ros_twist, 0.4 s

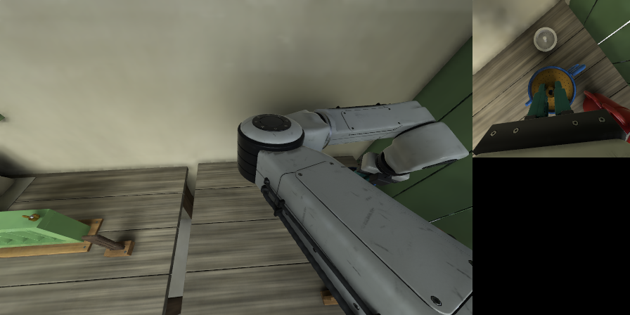R 728 -270 217, 29 -19 -94, -56 -83 0, 17. Base. Head -10 50. Camera 518 182 653, 63 -11 -77, -17 -98 0

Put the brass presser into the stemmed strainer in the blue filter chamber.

twist: {linear: {x: -0.001, y: 0.000, z: -0.061}, angular: {x: 0.00, y: 0.00, z: 0.00}}
gripper: {position: 0.000}
cmd_vel: {linear: {x: 0.000, y: 0.000}, angular: {z: 0.000}}
head: {pan: 0.00, tilt: 0.00}
